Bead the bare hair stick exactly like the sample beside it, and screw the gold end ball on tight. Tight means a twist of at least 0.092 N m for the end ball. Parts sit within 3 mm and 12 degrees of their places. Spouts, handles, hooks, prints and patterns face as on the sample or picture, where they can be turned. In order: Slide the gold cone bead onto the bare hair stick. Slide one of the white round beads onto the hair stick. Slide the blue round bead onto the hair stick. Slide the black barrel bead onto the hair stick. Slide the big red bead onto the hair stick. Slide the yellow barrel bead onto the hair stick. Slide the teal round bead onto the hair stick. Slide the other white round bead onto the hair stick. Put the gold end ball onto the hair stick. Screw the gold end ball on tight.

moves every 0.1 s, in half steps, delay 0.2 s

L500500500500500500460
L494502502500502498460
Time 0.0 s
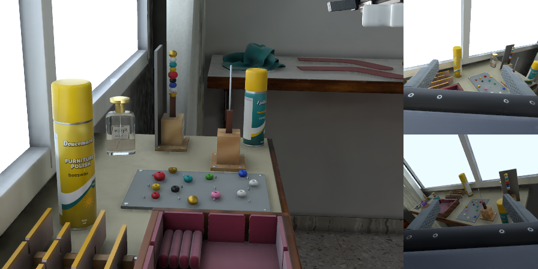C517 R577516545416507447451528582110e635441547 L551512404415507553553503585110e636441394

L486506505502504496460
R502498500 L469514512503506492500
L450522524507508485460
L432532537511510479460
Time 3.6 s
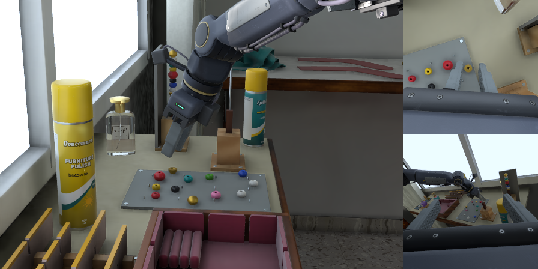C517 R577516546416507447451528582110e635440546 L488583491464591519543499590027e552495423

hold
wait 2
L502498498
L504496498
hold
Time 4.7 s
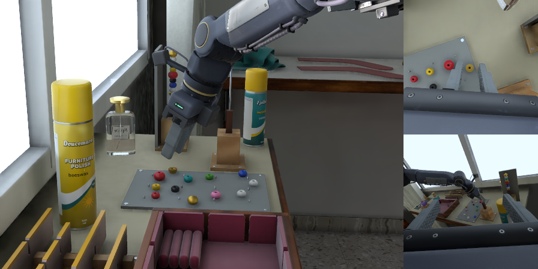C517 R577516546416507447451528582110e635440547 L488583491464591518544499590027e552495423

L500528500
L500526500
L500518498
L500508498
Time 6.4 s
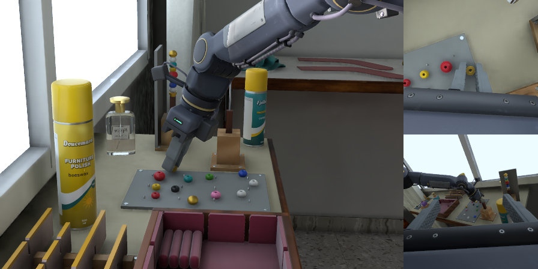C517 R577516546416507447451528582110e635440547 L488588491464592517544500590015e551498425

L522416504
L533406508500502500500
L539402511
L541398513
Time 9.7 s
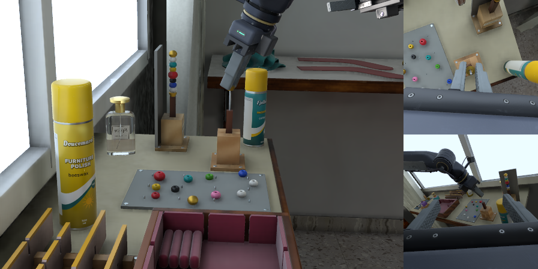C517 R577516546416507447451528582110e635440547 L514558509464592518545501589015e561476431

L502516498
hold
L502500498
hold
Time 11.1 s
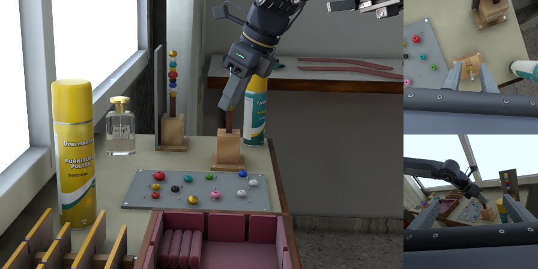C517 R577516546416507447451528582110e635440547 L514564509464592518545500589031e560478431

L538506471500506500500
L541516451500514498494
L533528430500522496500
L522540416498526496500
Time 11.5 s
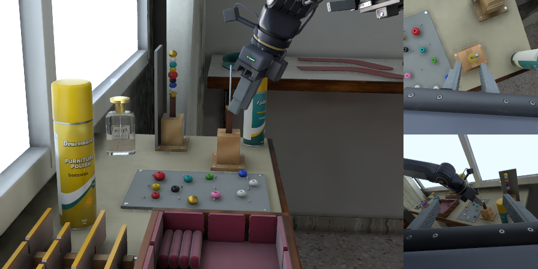C517 R577516546416507447451528582110e635440547 L520566504465592519548501588031e562475429

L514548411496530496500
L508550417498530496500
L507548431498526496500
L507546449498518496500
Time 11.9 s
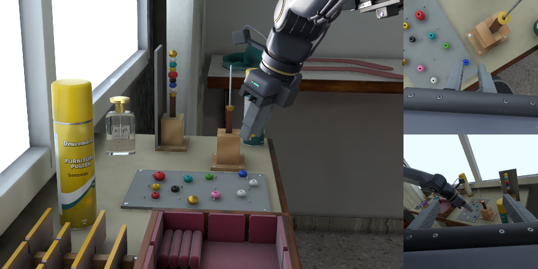C517 R577516546416507447451528582110e635441547 L524574487471593523564501576025e562475414

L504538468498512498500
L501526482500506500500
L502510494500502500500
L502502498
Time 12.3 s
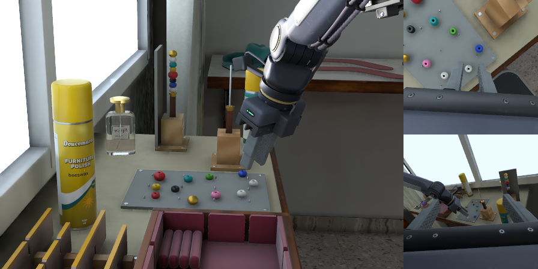C517 R577516546416507447451528582110e635441547 L525584478476594526574500568025e560481404

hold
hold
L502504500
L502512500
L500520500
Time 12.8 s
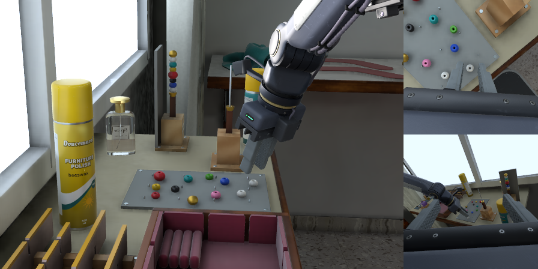C517 R577516546416507447451528582110e635440547 L525584478476594526574500568025e560481404

L500526498
L500524498
L502516498
L502506500
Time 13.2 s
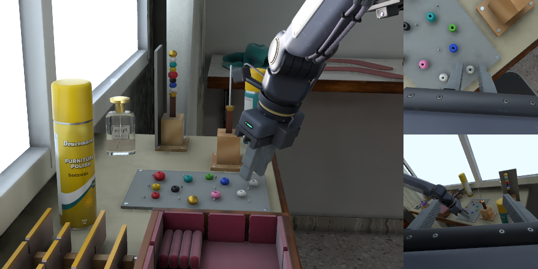C517 R577516546416507447451528582110e635440547 L524588478476594526574500568025e558483406

hold
hold
L502500498500500500475
hold
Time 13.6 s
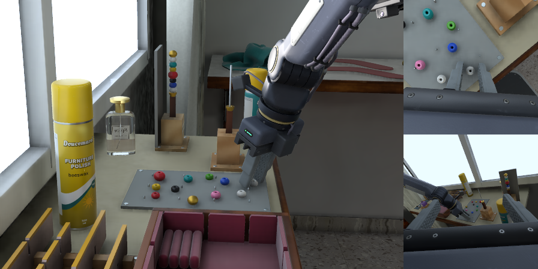C517 R577516546416507447451528582110e635440547 L525591478476594526574500568025e557484407

hold
hold
hold
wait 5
L500496498
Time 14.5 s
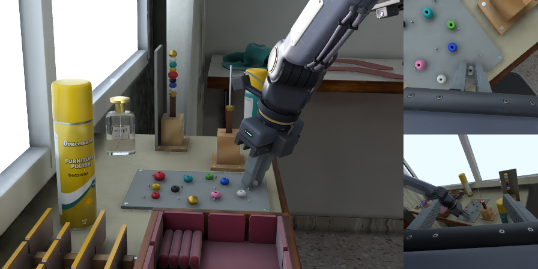C517 R577516546416507447451528582110e635441547 L525591478476594526574500568014e557484407

L500486498
L502474500
L500452506
L497430514
L492414531
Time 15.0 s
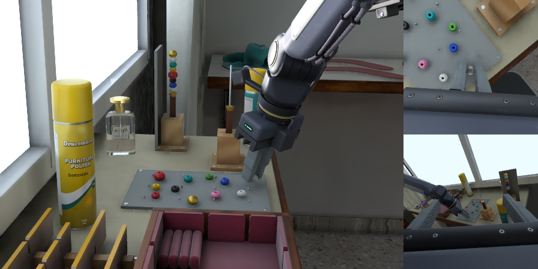C517 R577516546416507447451528582110e635441547 L524586478476594526574500568014e559482405

L491404545
L487400551
L486400553
L486404555
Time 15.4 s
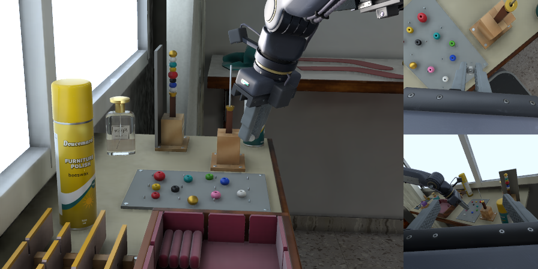C517 R577516546416507447451528582110e635441547 L523569485476594526574500568014e562477406

L486404559
L486416559500498500500
L486428557
L487452549
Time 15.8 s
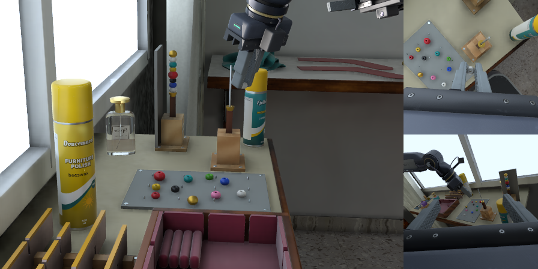C517 R577516546416507447451528582110e635440547 L519547498477594525573500568014e564472414

L491474537
L495490520
L499496508
hold
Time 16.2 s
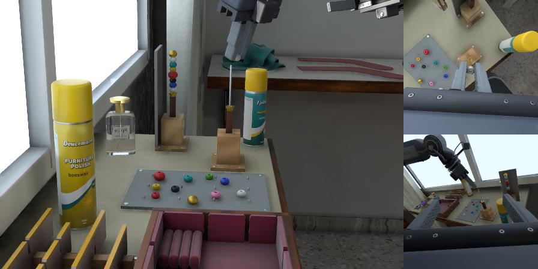C517 R577516546416507447451528582110e635440547 L517540507477594525573500568014e563473422

hold
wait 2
L498500502
L492504507
L493506509
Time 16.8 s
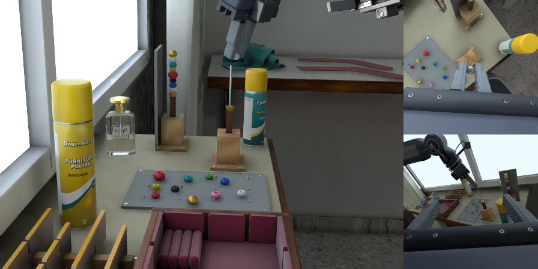C517 R577516546416507447451528582110e635440547 L516540507477594525573500568014e563473422

L496506506
L500510502
L500512498
L500516496
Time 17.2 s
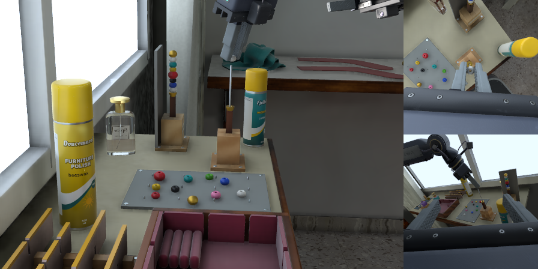C517 R577516546416507447451528582110e635440547 L515542509477594525573500568014e562475424

L502518498
L504528498
L502540498
L502552498
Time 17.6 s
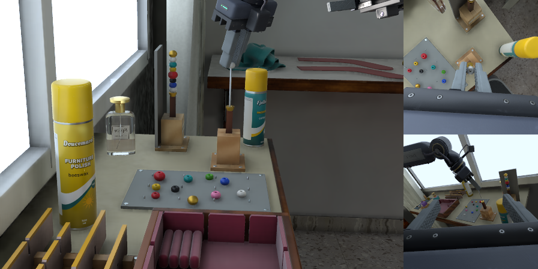C517 R577516546416507447451528582110e635440547 L515546509477594525573500568014e561476424

L502558498
L502554498
L502542498
L502528498
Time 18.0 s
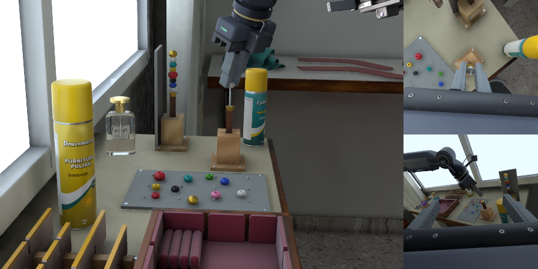C517 R577516546416507447451528582110e635440547 L514557509477594525573500568014e558480425

L502516498
hold
hold
hold
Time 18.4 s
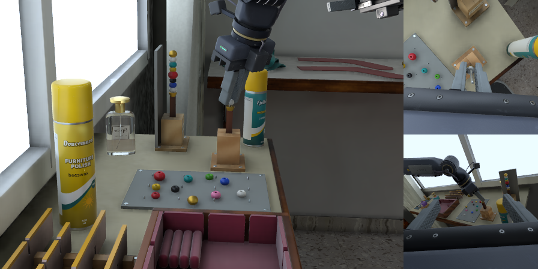C517 R577516546416507447451528582110e635440547 L515563509477594525573500568014e557482426

L502498500500500502516
hold
L502498498
hold
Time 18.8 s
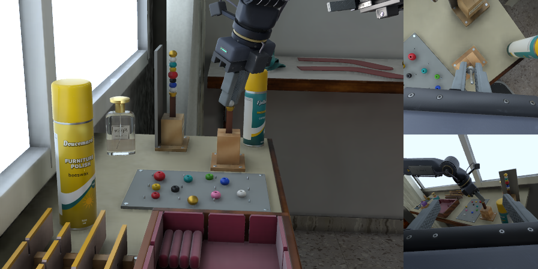C517 R577516546416507447451528582110e635440547 L515563509476594525573500568014e557482426

hold
hold
L506498496
L511500489
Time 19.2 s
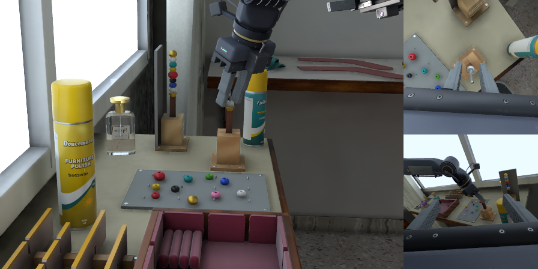C517 R577516546416507447451528582110e635440547 L515563509476594525573500568030e557482426

L520506477500498500500
L527512462500494500500
L524522444502486500497
L509532427502478500500
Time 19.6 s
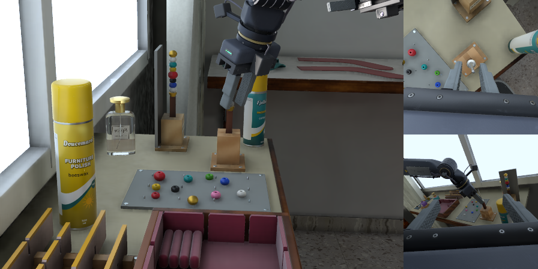C517 R577516546416507447451528582110e635440547 L517564506476594525572500569030e558481424

L490542418500472500500
L476548417500468502500
L471550426500470502500
L474550438500474500500
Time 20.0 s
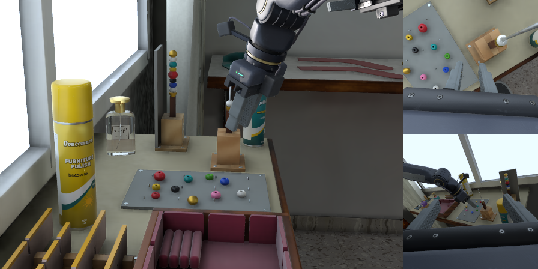C517 R577516546416507447451528582110e635441547 L517573489470593520557500582027e560477416

L481546453500480500500
L490538469500486502500
L497524484
L500510494500498500500
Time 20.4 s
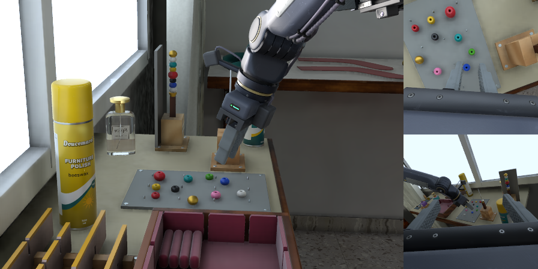C517 R577516546416507447451528582110e635440547 L512583479467593516544500590027e559479414

L502502498
hold
L502498500
hold
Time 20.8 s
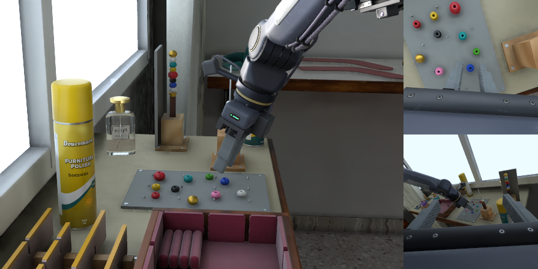C517 R577516546416507447451528582110e635440547 L512584478467593516543500590027e558480414

hold
L502504500
L500512498
L500520498
L500526498
L502522500
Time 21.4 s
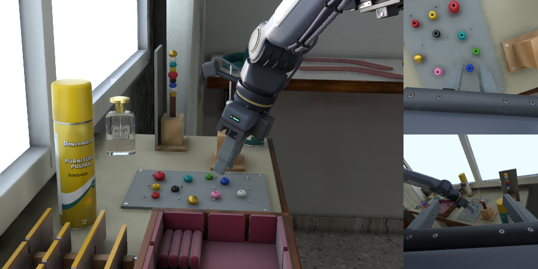C517 R577516546416507447451528582110e635440547 L512586478467593516543500590027e558481415

L502516500
hold
L502502498
hold
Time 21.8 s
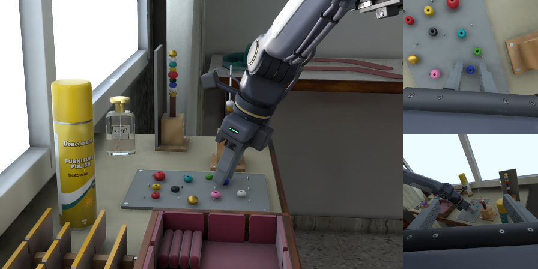C517 R577516546416507447451528582110e635440547 L512591478467593516543500590027e556484417

L502500498500500500473
hold
hold
hold
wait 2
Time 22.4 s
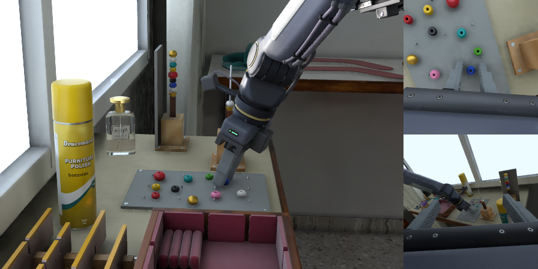C517 R577516546416507447451528582110e635440547 L512591478467593516543500590021e556484417

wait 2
L502492500
L502480500
L502460502
L503438508
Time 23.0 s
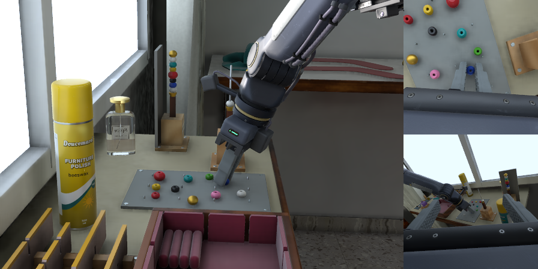C517 R577516546416507447451528582110e635441547 L512590478467593516543500590015e557483416

L505418518
L508400528
L510394535500502500500
L513390541
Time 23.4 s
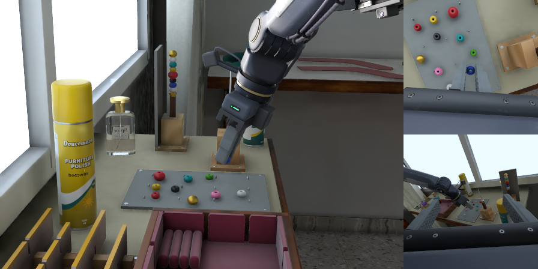C517 R577516546416507447451528582110e635441547 L512576481467593516543500590015e561475414

L511396545500502500500
L510398553
L510410561
L513426567
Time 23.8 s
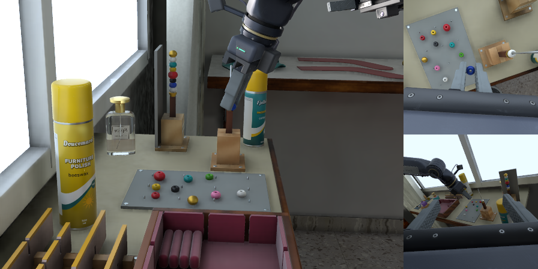C517 R577516546416507447451528582110e635441547 L514554490467593516544500590015e566468417

L512450563500502500500
L510476553
L506494536
L503498516
